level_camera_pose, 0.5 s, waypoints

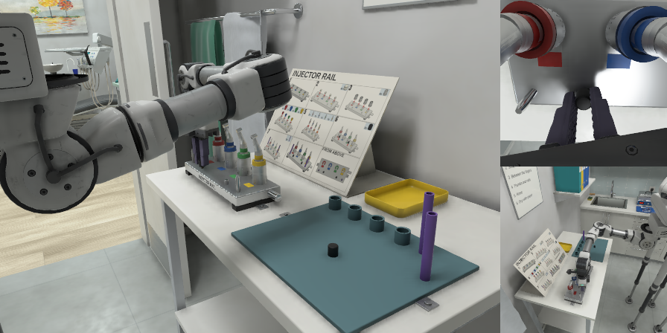R -146 319 1020, 0 100 0, 70 0 -72, 17. Base. Camera 370, -1 32 95, 100 5 0
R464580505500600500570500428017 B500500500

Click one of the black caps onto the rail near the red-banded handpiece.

R464583505500600500570500428010
